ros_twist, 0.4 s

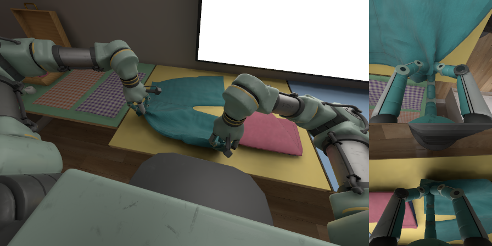R 341 -61 108, 0 0 -100, 50 87 0, 2, tips 0 -11 144, 7 4 143, -8 4 142. L 421 294 109, 0 0 -100, -75 -66 0, 5, tips 0 12 143, 10 -4 143, -9 -3 142. Base. Camera 98 19 543, 56 14 -81, 24 -97 0

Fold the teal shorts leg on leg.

right_twist: {linear: {x: -0.002, y: 0.000, z: 0.001}, angular: {x: 0.00, y: 0.00, z: 0.00}}
right_gripper: {position: 0.017}
right_thumb: {thumb_x: 0.000, thumb_y: 0.000, thumb_z: 0.000}
right_index: {index_x: 0.000, index_y: 0.000, index_z: 0.000}
right_middle: {middle_x: 0.000, middle_y: 0.000, middle_z: 0.000}
left_twist: {linear: {x: -0.003, y: 0.001, z: 0.001}, angular: {x: 0.00, y: 0.00, z: 0.00}}
left_gripper: {position: 0.013}
left_thumb: {thumb_x: 0.000, thumb_y: 0.000, thumb_z: 0.000}
left_index: {index_x: 0.000, index_y: 0.000, index_z: 0.000}
left_middle: {middle_x: 0.000, middle_y: 0.000, middle_z: 0.000}
cmd_vel: {linear: {x: -0.153, y: 0.000}, angular: {z: 0.000}}
